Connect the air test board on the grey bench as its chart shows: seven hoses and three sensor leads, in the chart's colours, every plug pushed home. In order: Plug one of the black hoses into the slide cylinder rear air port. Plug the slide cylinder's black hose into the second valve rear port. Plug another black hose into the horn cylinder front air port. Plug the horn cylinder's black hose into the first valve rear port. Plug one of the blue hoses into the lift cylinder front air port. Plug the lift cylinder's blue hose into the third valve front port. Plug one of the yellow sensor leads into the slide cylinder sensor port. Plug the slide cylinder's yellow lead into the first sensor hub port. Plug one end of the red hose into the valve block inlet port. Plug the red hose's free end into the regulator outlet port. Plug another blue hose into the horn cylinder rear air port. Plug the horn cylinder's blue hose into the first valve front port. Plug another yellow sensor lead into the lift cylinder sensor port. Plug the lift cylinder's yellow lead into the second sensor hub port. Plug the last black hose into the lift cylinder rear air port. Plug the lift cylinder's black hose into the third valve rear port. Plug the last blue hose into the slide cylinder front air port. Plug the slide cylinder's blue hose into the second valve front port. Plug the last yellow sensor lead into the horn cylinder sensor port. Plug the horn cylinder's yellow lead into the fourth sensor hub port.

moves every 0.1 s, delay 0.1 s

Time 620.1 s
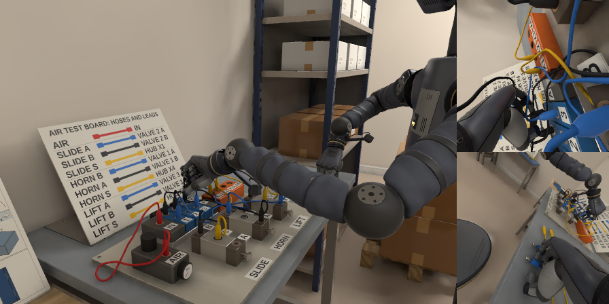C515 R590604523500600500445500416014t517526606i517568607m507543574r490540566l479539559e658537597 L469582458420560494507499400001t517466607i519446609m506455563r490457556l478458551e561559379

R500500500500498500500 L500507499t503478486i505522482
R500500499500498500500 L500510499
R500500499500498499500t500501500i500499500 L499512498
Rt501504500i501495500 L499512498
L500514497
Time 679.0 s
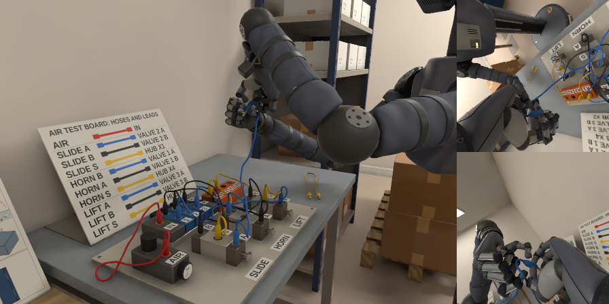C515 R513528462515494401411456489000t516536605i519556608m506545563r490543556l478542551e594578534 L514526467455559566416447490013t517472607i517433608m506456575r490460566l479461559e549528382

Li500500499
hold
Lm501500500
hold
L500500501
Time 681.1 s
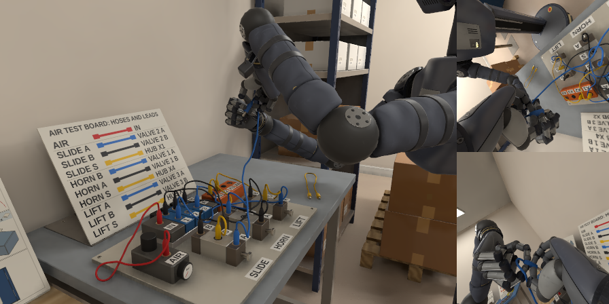C515 R512528462515494401411456489000t516536605i519556608m506545563r490543556l478542551e594578534 L514526467455559566416447490000t518465606i519444608m506457570r490460562l479461556e549528383

Rt503505497i501496495m500499505r500499504l501497503 Lt503479487m500500497r500500497l501499498
Rt502495501i499507499m500499510r500498508l501498505 Li505521485m500500497l500500498
Rt501493502i498509500r500499505l501498507 Lm500500497r500499497l500500498
Rt501492502i498509500m500500506
Rt501494501i499505500r500500502 Li505521485m500500497r499499498l500499498
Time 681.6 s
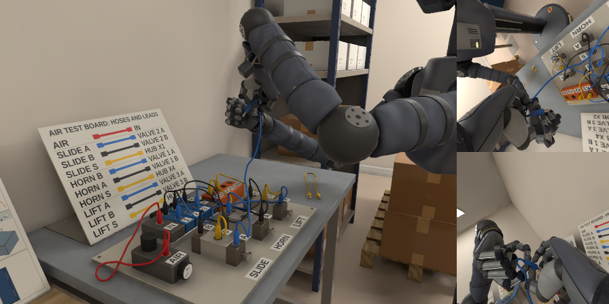C515 R513528462515494401411456489007t517531606i518563608m506544572r490541563l479539557e594578534 L514526467455560566416447490000t518465607i519444608m506456566r490459558l479460553e548528383

Rt501495501i500501500l500500502
Rt501494500i500502500m500500501r500500502
R500501509r500500502 Lt503478486m500499499r500499499l500499499
R499502520t500496500
R501504525r500499501
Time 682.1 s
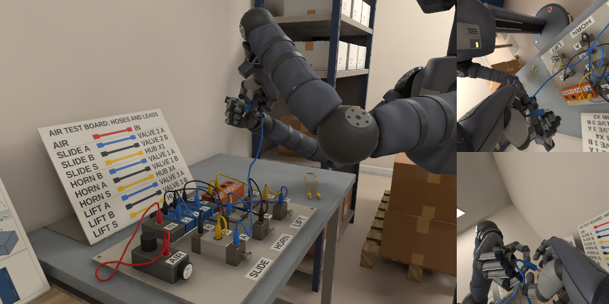C515 R512529464515494401411456489017t518524606i517568607m506544574r490541565l479539560e594578535 L514526467455559566416447489000t518465607i519445609m506456563r490458557l478458551e549528383

R505505523t500502500
R504504514t500503500
R502501504
R500500500t499502500
hold
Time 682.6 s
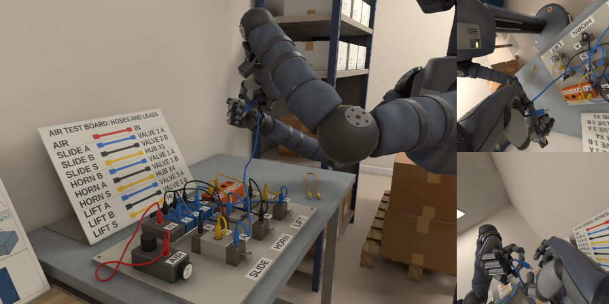C515 R514530472515494401411456489015t518526606i517568607m506544574r490540566l479539560e597579539 L514526467455559566416447490000t518465607i519445609m506455563r490458556l478458551e548528383

hold
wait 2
L501500500
hold
hold
R501502516 L496503498502495499500
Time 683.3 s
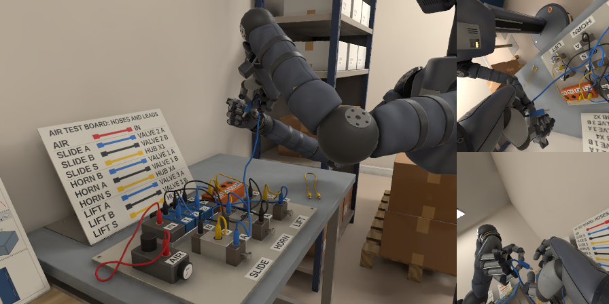C515 R514530472515494401411456489014t517526606i517568607m506544574r490540566l479539560e597579539 L515526467455559566416447490000t518465607i519445609m506455563r490458556l478458551e549528383

R502505531501499500500t499495500i499505500 L492507495504489499500
R506510529505496504500t498487503i498513503 L489510494505485498500
R511512520509494508500t498487506i498513506 L488511493506484498500
R512512512511492510500t498490505 L487512491507483498500e509511482
R512511507512491511500t499495503 L486512491507482498500
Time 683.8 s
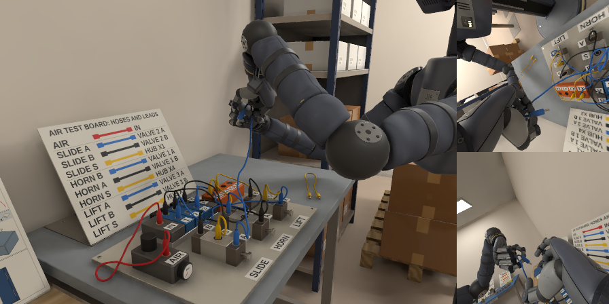C515 R517535484521505402415451480033t515515611i515580612m506544574r490540566l479539560e599578545 L509531464441556559420452465000t518465607i519445609m506455563r490458556l478458551e551533378

R511510505513491511500 L487512492507482498500
R511511506513492511500 L487511493507483499500
R511511506513492511500t501500500 L487511493507483499500
R512510505513491511500 L487511493507483498500
R511511505513491511500 L486511492507482498500
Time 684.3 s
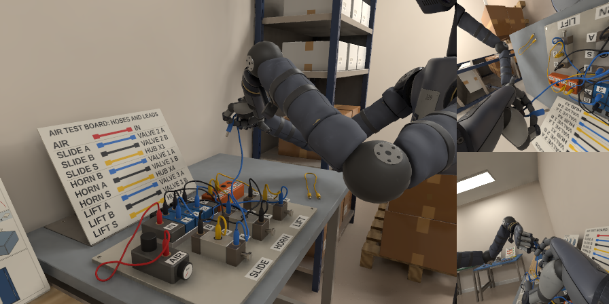C515 R524542488532533411432443454037t515511612i515582613m506544574r490540566l479539560e596573550 L500537460426551543435461434000t518465607i519445609m506455563r490458556l478458551e556539370

R511511505512492511500 L486511492507482498500
R512511505512492511500 L486512493507483498500
R513511505513491511500e497488510 L486511493507483499500
R512511504513491511500e497488510 L486511493507483499500
R512511504512491511500 L486511493507482498500
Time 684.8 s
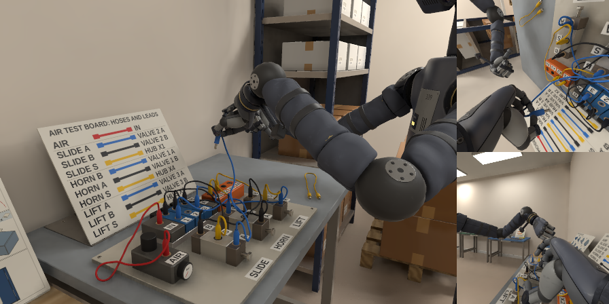C515 R531550491536560429454445430037t516511612i515582613m506544574r490540566l479539560e594567555 L492543455416550523460474412000t518465607i519445609m506455563r490458556l478458551e560545366

R512511504512490511500 L486511493507482498500
R512511505511489511500 L486511493507483498500
R512511505509488511500 L486511493506483498500
R512511504507487511500 L486511493506482499500
R511511504506486510500 L485511493507482499500
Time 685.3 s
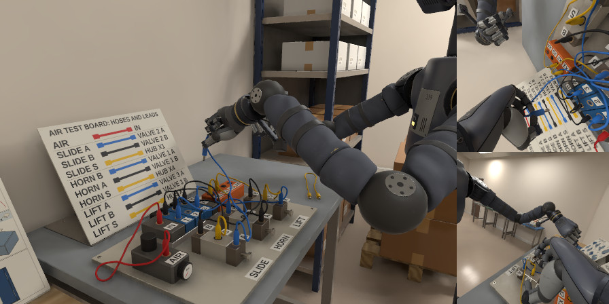C515 R537557494533580450481453414037t516511612i515582613m506544574r490540566l479539560e592563558 L483550450415552501492487401000t518465607i519445609m506455563r490458556l478458551e562550367

R510511504505485509500 L485511493507483498500
R509510503504484508500 L485512493507483498500
R509509503503483507500e493491500 L485514493506483498500
R509509503502483507500e494486506 L488523494505485499500
R510509504501483507500e494483508 L491532496504488499500
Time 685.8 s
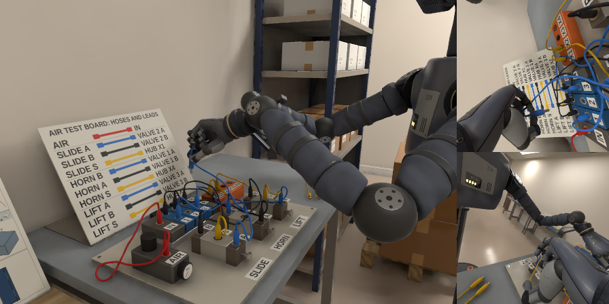C515 R543563497532589466516460410037t516511612i515582613m506544574r490540566l479539560e590560557 L475557445420557480524500403000t518465607i519445609m506455563r490458556l478458551e562557373

R510509504502483507500e495482508 L494536498502493500500
R509509504502483507500e495482507 L498535499501497500500
R509509503502483507500e495482507 L500533499
R509509503502483508500e495482506 L501528500
R510509504501483508500e496483506 L501516500
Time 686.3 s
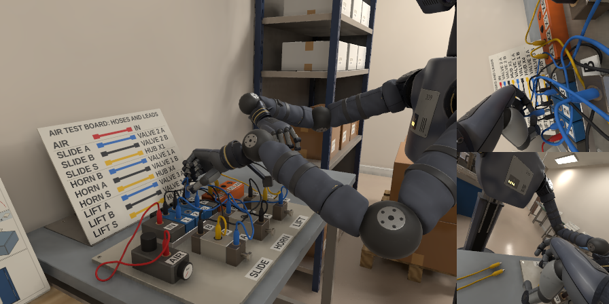C515 R548569499528594479549468419037t516511612i515582613m506544574r490540566l479539560e587550561 L473576444423558475533503406000t518465607i519445609m506455563r490458556l478458551e567566376

R510509504501483507500e496482505 L500505500
R510509504502483507500e495481504
R510509504502483507500e496482504
R510510503502483507500e497487502
R510510504502484507500e498486503
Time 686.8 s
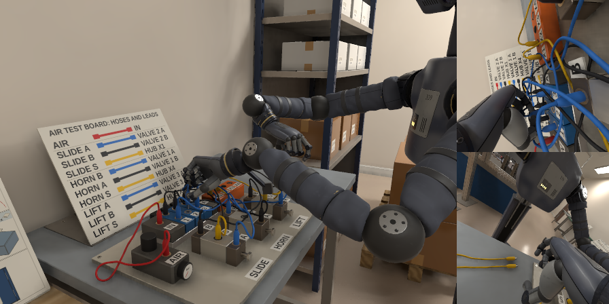C515 R553574502519598490577479440037t516511612i515582613m506544574r490540566l479539560e585540564 L473579444423558475533503406000t518465607i519445609m506455563r490458556l478458551e568568376

R510509504502483507500e499487503
R510509504502483507500e498486502
R510510503501483507500e498486502
R509511504501484507500e499486503
R509517504502485507500e500494502
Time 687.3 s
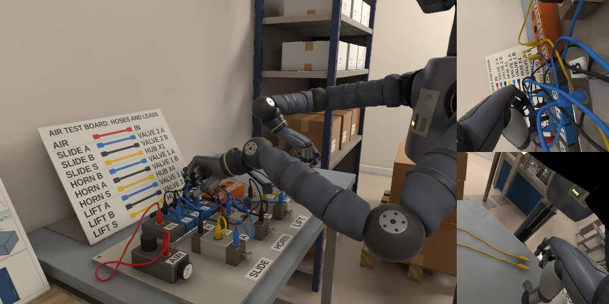C515 R558580504507600497594492467037t516511612i515582613m506544574r490540566l479539560e584533565 L473579444423558475533503406000t518465607i519445609m506455563r490458556l478458551e568568376

R508523504502487506500e501504500
R505528502501492503500e501511498
R502528500e501511498
R500518500e501508499
L500499500
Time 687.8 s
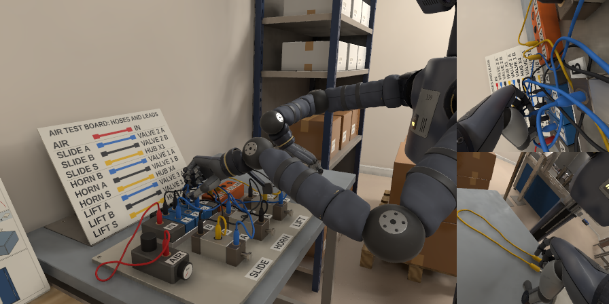C515 R560593506500600500598500483037t516511612i515582613m506544574r490540566l479539560e584535565 L473579444423558475533503406000t518465607i519445609m506455563r490458556l478458551e568568376

hold
hold
R500500500
R500504500499498501500 L501502500500500502500
R501508500499496501500 L501504500499500503500
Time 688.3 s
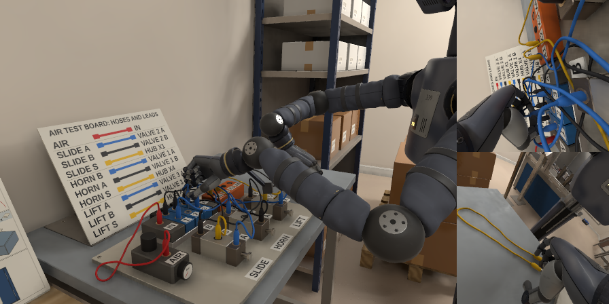C515 R560594506500600500599500483037t516511612i515582613m506544574r490540566l479539560e584536565 L473579444422558475533503406000t518465607i519445609m506455563r490458556l478458551e568568376

R502512500500497500500 L501505500499500502500
R500515500 L500505500499500502500
R496513500 L500507500
R492509499 L500507500
R490505495 L500505499
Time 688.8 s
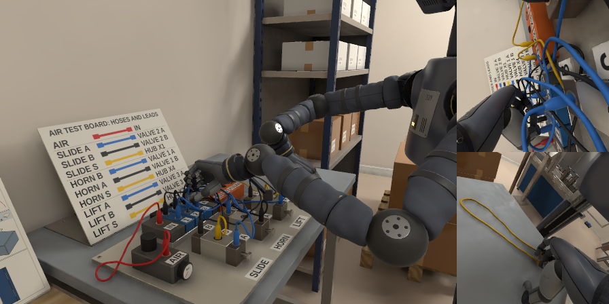C515 R559601505500600500599500486037t516511612i515582613m506544574r490540566l479539560e584539563 L473582444420555474533503406000t518465607i519445609m506455563r490458556l478458551e570570376

R490500490t500504495i500496494
R495489487t501512494i501489494
R503480485t501512495i501489496
R510483482t501511498i501491499
R512492481t501504498i501496498m500500499r500500499l500500499e495497493
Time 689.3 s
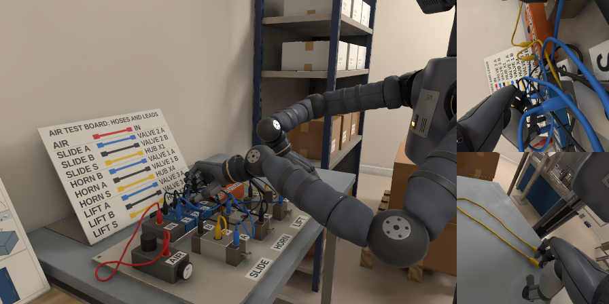C515 R558596499500600500599500486020t516522607i517571608m506544574r490540566l479539560e581538559 L473582444420555474533503406000t518465607i519445609m506455563r490458556l478458551e570570376

R508497487t500497500i500497500m500499500r500501500l501500500e497497496
Rt500498500m500499500r500500501
Rt500501501i500499501m500500501r500500501
Rt500503500m500501500
Rt501507498i502492497m500501498r500500498l500500498 L500502499
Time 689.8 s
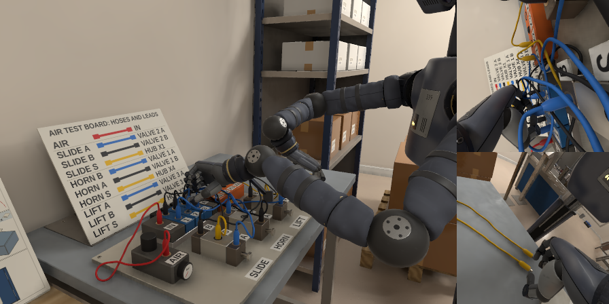C515 R561595495500600500599500486016t517524607i517568608m506543574r490540566l479539560e579537557 L473582444420555474533503406000t518465607i519445609m506455563r490458556l478458551e570570376

Rt500502500i500500499m500501500r500500499l499500500
R499501500r500500501
Rt500498501m500500501r500500501l500500501
Ri499502501
hold
hold
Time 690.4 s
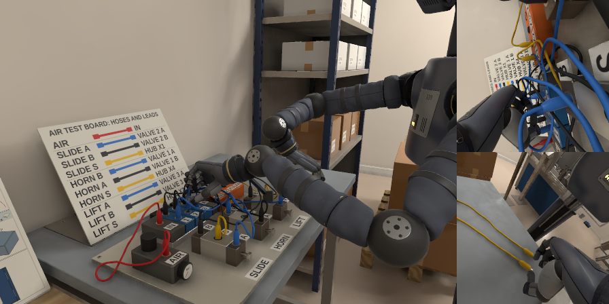C515 R561595495500600500599500486015t517526607i517568607m506544574r490540566l479539560e579537557 L473582444420555474533503406000t518465607i519445609m506455563r490458556l478458551e570570376

R500508498 L499505498502500499500
R501515498 L499508497503500498500
R500517498 L499511497502500498500
R498515499501501500500 L499513497
R494512500 L500515497
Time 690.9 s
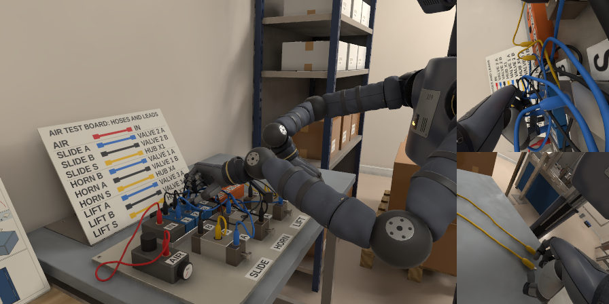C515 R561601494500600500599500486015t517526607i517568608m506544574r490540566l479539560e579540556 L473583444421556477532506406000t517465607i518444609m506455563r490458556l478458551e571571375

R493508500 L500516496
R495507500 L500519496
R497505500 L500521495
R497501500 L499521495
hold
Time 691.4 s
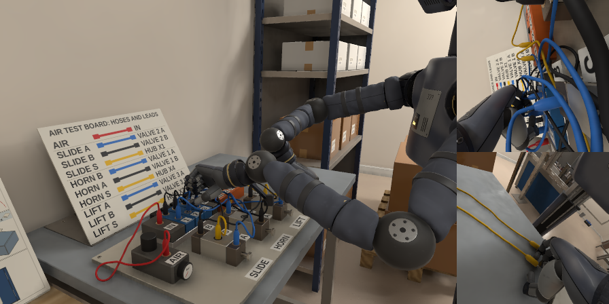C515 R559604494500600500599500486015t517526607i517568607m506544574r490540566l479539560e579542554 L474584444420555477532508406000t515464606i518444609m506455563r490458556l478458551e572571375

hold
hold
hold
R496501499
R495501499i500499500
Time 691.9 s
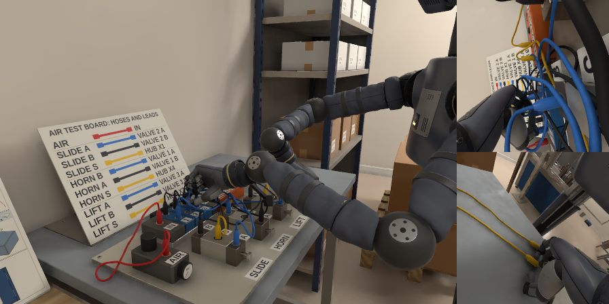C515 R559604494499600500599501486015t517526607i517568608m506544574r490540566l479539560e579542555 L474584444420556478532508406000t515464606i518444609m506455563r490458556l478458551e572571375

hold
hold
hold
Rt500505500i500495500 L498520495
L497520494
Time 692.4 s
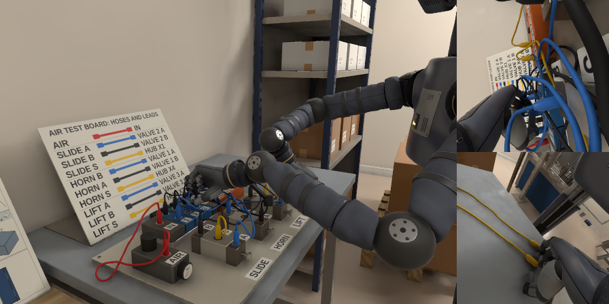C515 R559604494499600500599501485014t517526607i517567608m506544574r490540566l479539560e579542554 L474584444420556478532508406000t515464606i518444609m506455563r490458556l478458551e572571375

Ri500495500
Rt500502500i500495500 L498520494
Ri500495500
Rt500502500i500495500
Rt501503500i501495500
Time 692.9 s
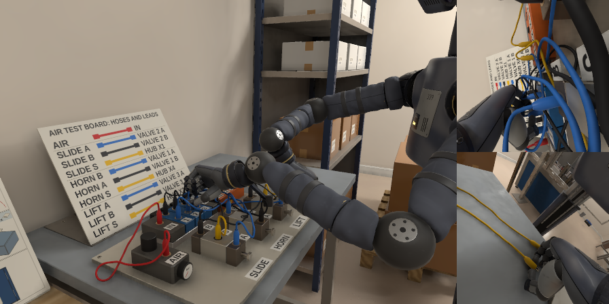C515 R559603494499600500599501486005t517532607i518559608m506544574r490540566l479539560e579542554 L473584443420556478532508406000t515464606i518444609m506455563r490458556l478458551e572571375

Rt501504500i501495500
Rt501503498i501496498
R497502499t501511493i502489493m500500497r500500497l500500498 L498520494
Rt502518488i504483487l501500497 L498521494
Rt502519488i504482487m500500497r500500497
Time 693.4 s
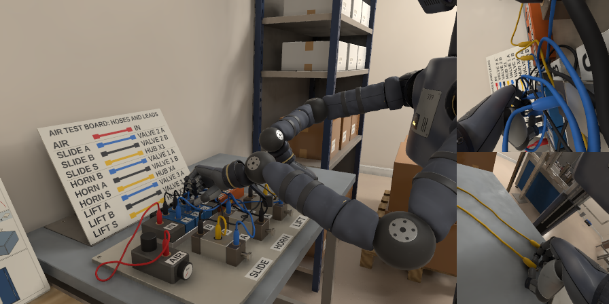C515 R559604494499600500599501485001t518534606i519556607m506544572r490540565l479539559e579542554 L473584443420556478532508406000t515464606i518444609m506455563r490458556l478458551e572571375

Rt502520489i504481488m500500497r500500497l501501497 L499522494
Rm500500497r500500497
Ri504481487m500500497r500500497l500500498
Rm500500497r500500497l500500498
hold
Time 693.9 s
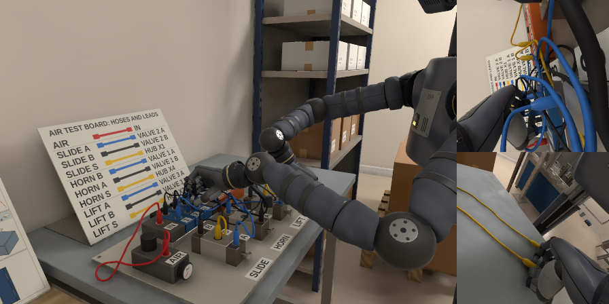C515 R559603494499600500599501486000t517536605i519556608m506544568r490540560l479540555e579542554 L473584443420556478532508406000t515464605i518444609m506455563r490458556l478458551e572571375

Rm500500497r500501497l500501498
L498517495
Rt504519489i504481486m500500497l500501498 L498509497
L498505498498497498500
Rm500501498r499501499l500501499 L498502499498493499500
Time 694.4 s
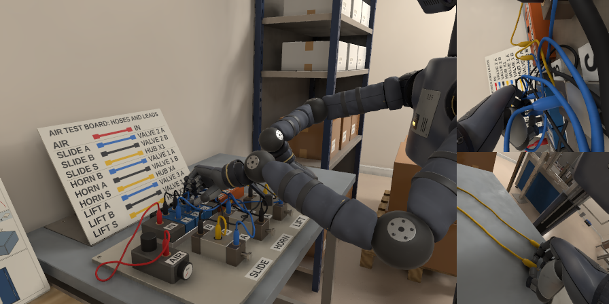C515 R558604494500600501599500486000t516536605i519556608m506544564r490541557l478541552e579542554 L473584443421557477533507406000t516464606i518444609m506455563r490458556l478458551e572571375

L499502499499491499500
L499502499499491500500
Rr500502499 L500504498499493500500
L500507498
L500510497
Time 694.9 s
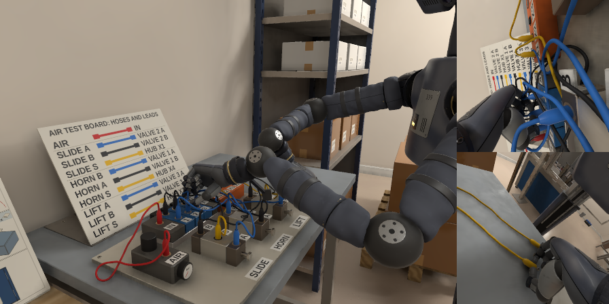C515 R558604494500600501599500486000t517536605i519556608m506545562r490542556l478542551e579542554 L473584443425557466545506411000t516464606i518444609m506455563r490458556l478458551e571574381

L500513496
L500515496
L500518496
L500518495
L500518495499499498500
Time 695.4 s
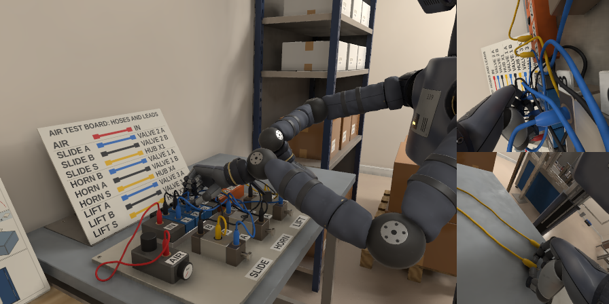C515 R558604494500600501599501486000t517536605i519556608m506545562r490543556l478542551e579542554 L473584443424556466545507411000t515464606i518444609m506455563r490458556l478458551e572575381

hold
hold
L500513497
L500508498
L500504499
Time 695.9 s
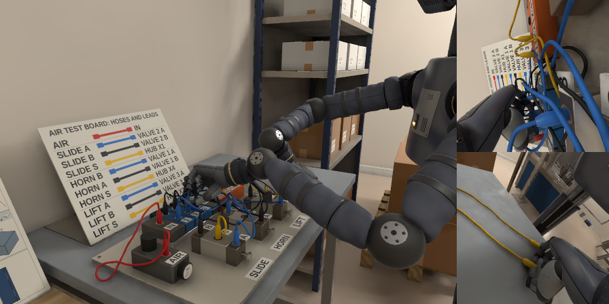C515 R558604494500600501599500486000t517536605i519556608m506545562r490543556l478542551e579542554 L473584443425556466545507411000t515464606i518444609m506455563r490458556l478458551e572575381

L500500500t505480487i505522484r500499500
L500500500t504485492i504516489m500500502r500500501l500501501
Lt502496498i501502496m500500506r500501504l501502505
Lt501505500i499493498m500503509r500501506l501503506
Lt501507501i499491499r500501505l501502507
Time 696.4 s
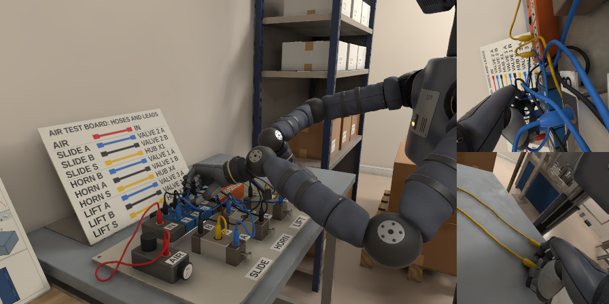C515 R558604494500600501599500486000t517536605i519556608m506545562r490543556l478542551e579542554 L473584443425557465546506411000t516464606i518443608m506456566r490458559l478460554e571574381

Lt501508502i499492500m500500508
L500500500t500504500i499494500m500498506r500500502l500500502
Lt500501499r500500502l500500501
Lt500499499i500498500r500500502
L499500500500501498500r500500502
